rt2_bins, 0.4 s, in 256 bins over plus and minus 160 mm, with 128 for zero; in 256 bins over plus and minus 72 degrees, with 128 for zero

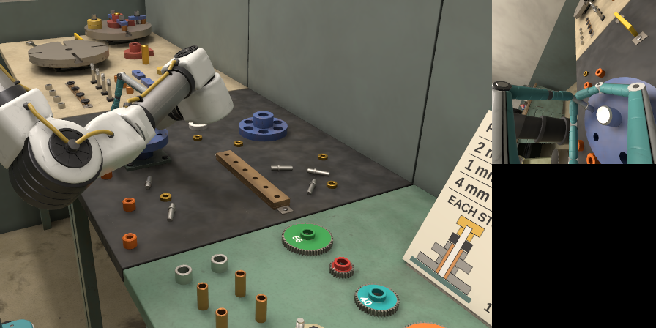R 377 15 87, -46 83 -32, 16 -28 -95, 7, tips 0 -9 165, 9 5 166, -9 4 166. Base. Camera 101 -1110 524, 44 79 -44, 88 -48 1

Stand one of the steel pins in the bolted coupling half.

0 131 120 125 128 128 128 255 128 128 128 128 128 128 128 128 128 128 128 128
